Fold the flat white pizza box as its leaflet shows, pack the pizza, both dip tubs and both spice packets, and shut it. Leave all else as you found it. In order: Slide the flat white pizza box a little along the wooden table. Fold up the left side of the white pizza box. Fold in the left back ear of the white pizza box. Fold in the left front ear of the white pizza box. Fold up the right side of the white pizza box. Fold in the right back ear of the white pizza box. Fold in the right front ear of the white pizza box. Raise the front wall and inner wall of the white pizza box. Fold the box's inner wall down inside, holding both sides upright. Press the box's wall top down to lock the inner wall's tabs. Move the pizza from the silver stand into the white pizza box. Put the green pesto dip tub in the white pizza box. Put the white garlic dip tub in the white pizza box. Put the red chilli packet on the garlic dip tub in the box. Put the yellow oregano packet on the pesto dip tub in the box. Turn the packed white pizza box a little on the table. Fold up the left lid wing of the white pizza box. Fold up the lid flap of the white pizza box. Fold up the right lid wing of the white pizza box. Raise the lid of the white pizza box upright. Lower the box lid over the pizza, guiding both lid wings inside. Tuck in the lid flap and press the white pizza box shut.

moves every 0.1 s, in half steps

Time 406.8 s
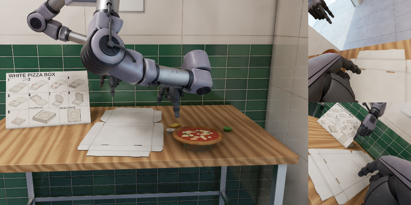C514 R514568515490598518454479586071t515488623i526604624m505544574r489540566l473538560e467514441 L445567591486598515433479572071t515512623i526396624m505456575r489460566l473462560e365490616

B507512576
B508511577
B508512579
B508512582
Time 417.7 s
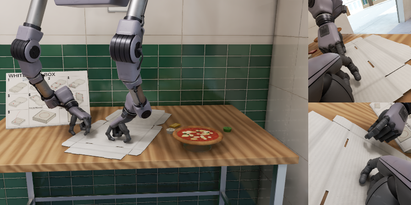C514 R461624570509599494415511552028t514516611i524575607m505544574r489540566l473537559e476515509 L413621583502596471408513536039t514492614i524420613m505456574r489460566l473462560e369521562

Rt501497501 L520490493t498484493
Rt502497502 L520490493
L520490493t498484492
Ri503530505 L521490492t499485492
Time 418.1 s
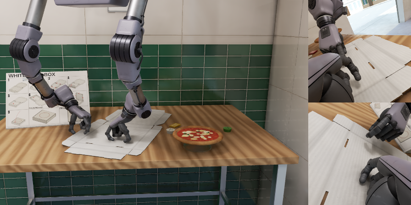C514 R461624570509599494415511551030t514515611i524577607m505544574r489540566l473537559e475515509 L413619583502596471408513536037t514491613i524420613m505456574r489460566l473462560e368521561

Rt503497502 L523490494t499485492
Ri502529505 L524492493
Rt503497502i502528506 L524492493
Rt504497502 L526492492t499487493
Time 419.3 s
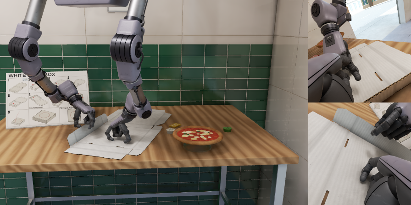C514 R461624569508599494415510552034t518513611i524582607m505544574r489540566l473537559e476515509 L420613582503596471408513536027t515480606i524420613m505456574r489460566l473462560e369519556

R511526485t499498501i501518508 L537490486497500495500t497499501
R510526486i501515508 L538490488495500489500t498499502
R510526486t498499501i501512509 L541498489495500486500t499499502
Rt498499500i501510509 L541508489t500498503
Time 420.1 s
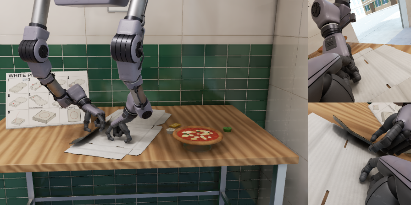C514 R461624569507600494415509552035t515512611i524581609m505544574r489540566l473537559e477515509 L432615579508595469409520536031t516485609i524420613m505456574r489460566l473462560e379521557

Ri500504509
Ri500504509 L510512490t498500504
hold
Ri500504509 L498504494499500498500t497500505
Ri500503508 L476486500500500503500
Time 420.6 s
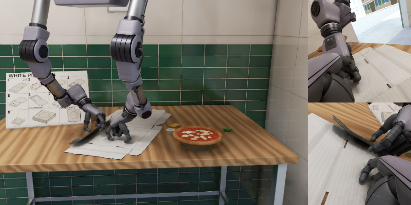C514 R461623569507600494415509552034t515513611i524580609m505544574r489540566l473537559e476515509 L432615579508595469409519536031t517485610i524420613m505456574r489460566l473462560e379521556

L452476512502498506500t496503506i500498503
Ri500501508 L440480530507494510500t498508508i500494507
L451490549514486512500t499510510i500491511
Ri500500508 L487498572519472506500t501507507i500493509
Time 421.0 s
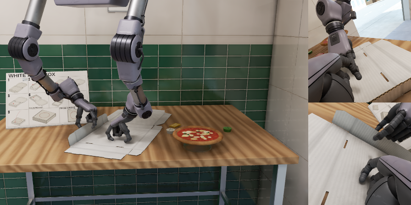C514 R461623569507600494415509552034t515513611i524580610m505544574r489540566l473537559e476515508 L420611586502597475406510531043t513493621i524414621m505456574r489460566l473462560e369519555

Ri500500508 L513500588523462501500t502503503
L522500594527460500500t502500501
Ri500499508 L522500594527460500500t501501501
L524502598527458500500
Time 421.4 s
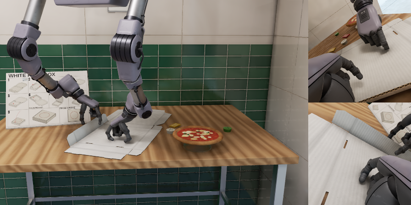C514 R461623569507600494415509552034t515513611i524580610m505544574r489540566l473537559e476515509 L423611608505600495400506504047t515496624i524410625m505456574r489460566l473462560e368519557

Ri500498508 L525504595527458500500t500501500
L527504594527458500500
L531508593524460503500
L538514593521462505500
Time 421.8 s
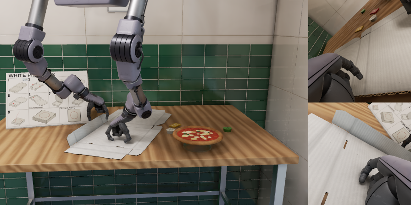C514 R461623570507600494415509552033t515513611i524579610m505544574r489540566l473537559e476515509 L428613629503599514403506475048t515497624i524410625m505456574r489460566l473462560e374522561

Ri500498508 L540518589516464506500
L537518577513468505500
L541508559506476501500
L555492530490488497500
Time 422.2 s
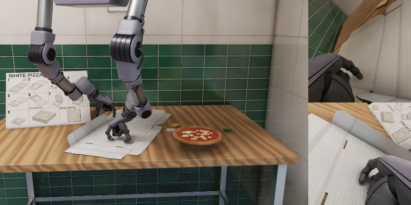C514 R461623570507600494415509552033t515513611i524579610m505544574r489540566l473537559e476515509 L435616647496597522412506454048t515497624i524410625m505456574r489460566l473462560e383526569

L562480501479498495500
L554480477475502496500
L545482459475500496500
L531484444479500495500t501500500
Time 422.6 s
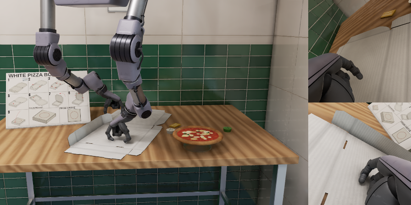C514 R460623570507600494415509552033t515513611i524578610m505544574r489540566l473537559e476515509 L445611644498600506412501452049t514497624i524410625m505456574r489460566l473462560e388526571

L511492436488500496500
L494500436493500497500t502500500
L479506446
L469512459t502501500
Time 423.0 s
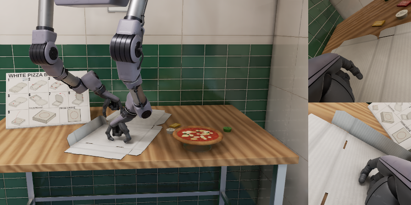C514 R461623570507600494415509552033t515513611i524578610m505544574r489540566l473537559e476515509 L445610632500600500412500452047t515496624i524410625m505456574r489460566l473462560e386524563

L466514472t501502500
L471514483
L481510491
hold
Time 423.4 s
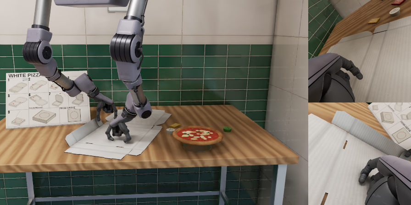C514 R460623570507600494415509552033t515513611i524578610m505544574r489540566l473537559e476515509 L438613628500600500412500452047t516496624i524410625m505456574r489460566l473462560e381523560

L505492494500504500500t500503500
L516464489500510500500t499503500
Ri500499507 L514450475500518500500t499503500
L494458450500526500500t499501500
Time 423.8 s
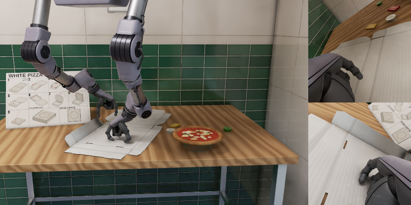C514 R461623570507600494415509552033t515513611i524578610m505544574r489540566l473537559e476515509 L438606625500600500409500459050t515498625i524410625m505456574r489460566l473462560e380522557

L470476429499532498500t500499500
L450490415499536498500
L443498408499538498500t500499500
L441502405497538500500
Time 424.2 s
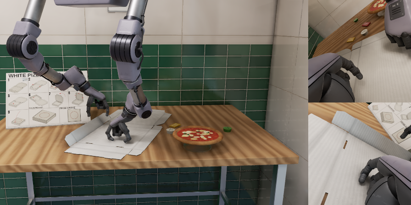C514 R461623570507600494415509552033t515513611i524578610m505544574r489540566l473537559e476515509 L428603609500600500401500484049t515497625i524410625m505456574r489460566l473462560e370516548

Ri500500508 L444506403498536501500
L453514401500530500500
L461522398499524498500
L465528395497518500500
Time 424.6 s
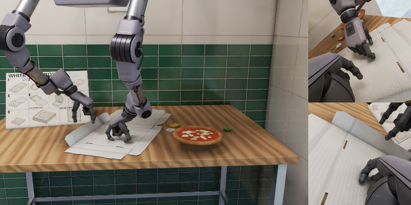C514 R461623570507600494415509552033t515513611i524578610m505544574r489540566l473537559e476515509 L416605587500600500400500508049t515497625i524410625m505456574r489460566l473462560e362508539

L471532396500516500500
L475534395500516500500
L486536407500512500500
L505538431500506500500
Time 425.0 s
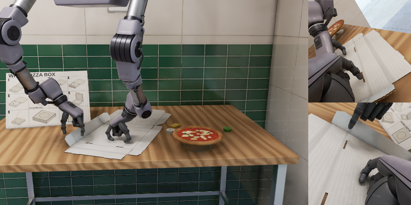C514 R461623570507600494415509552033t515513611i524578610m505544574r489540566l473537559e476515509 L410612566500600500402500518049t515497625i524410625m505456574r489460566l473462560e364503532

L525526446
L542502456498502501500
L554482469
L562476491
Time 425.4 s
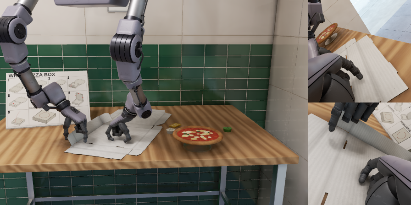C514 R461623570507600494415509552033t515513611i524578610m505544574r489540566l473537559e476515509 L417614557499600500402500520050t515498624i524410625m505456574r489460566l473462560e371501527

L563478510
L558482530t499498500
L544490545
L528496551
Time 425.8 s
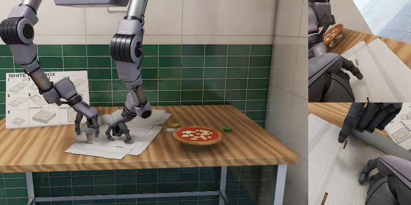C514 R461623570507600494415509552033t515513611i524578611m505544574r489540566l473537559e476515509 L427610562499600500402499520050t516498624i524410625m505456574r489460566l473462560e378503527

L512502545
L502506535
Ri500500507 L499506523
L501504509t498500499
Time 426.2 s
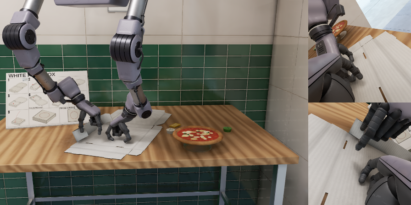C514 R461623570507600494415509552033t515513611i524578611m505544574r489540566l473537559e476515508 L429611571499600500402500520048t515496625i524410625m505456574r489460566l473462560e377507532

L507486493
L514450471
Ri500501507 L515440465t499502500
L510466479t500502500
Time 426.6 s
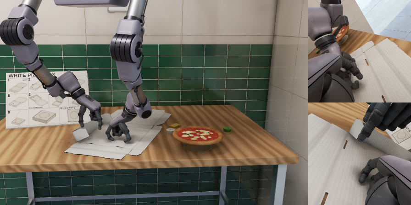C514 R461623570507600494415509552033t515513611i524579610m505544574r489540566l473537559e476515509 L430603568499600500402500520048t514496624i524410625m505456574r489460566l473462560e377502526

Lt501501500
hold
hold
hold
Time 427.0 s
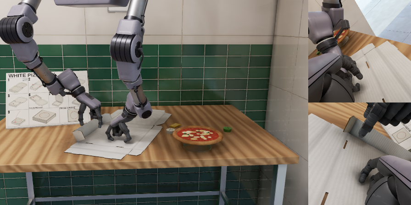C514 R461623570507600494415509552033t515513611i524579610m505544574r489540566l473537559e476515509 L430601567500600500402500520049t515497624i524410625m505456574r489460566l473462560e377501525

Ri500500507
L507500495
L508500494
L508502494
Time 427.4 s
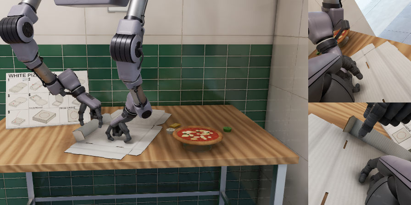C514 R461623570507600494415509552033t515513611i524579610m505544574r489540566l473537559e476515509 L431601567500600500402500520049t515497624i524410625m505456574r489460566l473462560e378501525

hold
L505500497
Ri500499507
R517528483i500499508 L507502507500498500500t501497497i500504496
R517520486 L514506527500494503500t501494493i500505493
